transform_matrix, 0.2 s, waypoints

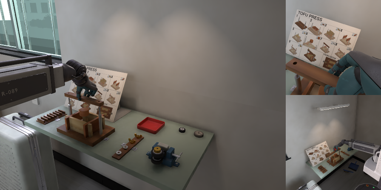R 649 226 201, -4 40 -92, 99 10 0, 26, tips 16 27 122, 24 67 123, 6 67 123, -8 29 65, -16 31 57. Base. Camera 55 -609 597, 74 57 -36, 61 -79 2
matrix: -0.092 0.995 -0.044 0.649 0.911 0.102 0.399 0.226 0.401 -0.003 -0.916 0.201; gripper: 0.026; thumb: 0.016 0.027 0.122; index: 0.024 0.067 0.123; middle: 0.006 0.067 0.123; ring: -0.008 0.029 0.065; little: -0.016 0.031 0.057
base: 0.000 0.000 0.000

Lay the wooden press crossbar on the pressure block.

matrix: -0.105 0.994 -0.038 0.649 0.908 0.111 0.405 0.226 0.406 0.008 -0.914 0.199; gripper: 0.011; thumb: 0.017 0.040 0.118; index: 0.023 0.059 0.121; middle: 0.006 0.062 0.121; ring: -0.008 0.029 0.063; little: -0.016 0.031 0.059
